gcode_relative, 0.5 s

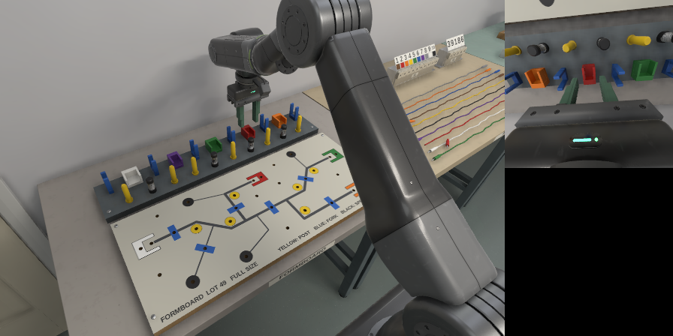R 739 -116 60, 0 0 -100, 0 100 0, 40. Base. Camera 100 306 591, 60 -41 -69, -55 -83 2

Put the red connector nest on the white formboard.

G91 G1 X-0.5 Y-0.4 Z-6.4
